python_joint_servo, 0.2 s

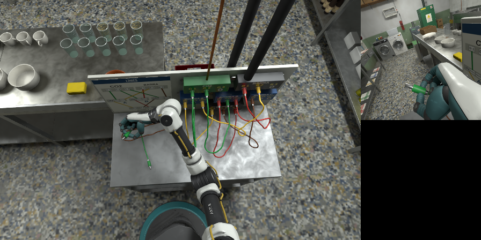R joints 34 20 94 78 -88 16, 538 -131 1128, -27 77 -57, 92 39 9, 2, tips 17 34 105, 18 58 107, 6 45 62, -10 43 56, -22 42 51. Torso joints 444. Base. Camera 191 -169 2003, 30 -20 -93, -56 -83 -1
arm.servo_j([0.593, 0.344, 1.649, 1.365, -1.534, 0.286])
arm.gripper.move(0.002)
arm.move_thumb(0.017, 0.034, 0.105)
arm.move_index(0.018, 0.058, 0.107)
arm.move_middle(0.006, 0.045, 0.062)
arm.move_ring(-0.010, 0.043, 0.056)
arm.move_little(-0.022, 0.042, 0.051)
torso.move(0.444)
base.move(0.000, 0.000, 0.000)

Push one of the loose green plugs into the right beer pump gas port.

arm.servo_j([0.627, 0.436, 1.738, 1.506, -1.448, 0.501])
arm.gripper.move(0.000)
arm.move_thumb(0.020, 0.054, 0.094)
arm.move_index(0.023, 0.038, 0.093)
arm.move_ring(-0.010, 0.044, 0.056)
arm.move_little(-0.021, 0.042, 0.051)
